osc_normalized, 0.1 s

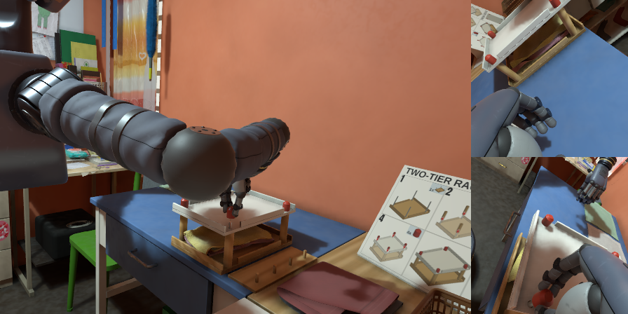R 421 -324 162, -3 1 -100, 22 98 0, 15, tips 15 30 124, 24 60 125, 7 59 125, -10 43 56, -22 41 51. L 555 144 97, 0 0 -100, -1 100 0, 36, tips 15 -22 124, 21 -72 125, 4 -72 125, -12 -73 122, -27 -74 109. Base. Camera -139 -875 432, 70 69 -18, 71 -70 7

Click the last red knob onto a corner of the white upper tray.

[0.001, -0.002, -0.013, 0.000, 0.000, 0.000, 1.00, 0.000, 0.000, 0.000, 0.006, 0.008, 0.005, 0.000, 0.000, 0.000, 0.000, 0.000, 0.000, 0.000, 0.000, 0.000, 0.000, 0.000, 0.000, 0.000, 0.000, 0.000, 0.27, 0.000, 0.000, 0.000, 0.000, 0.000, 0.000, 0.000, 0.000, 0.000, 0.000, 0.000, 0.000, 0.000, 0.000, 0.000, 0.000, 0.000, 0.000]
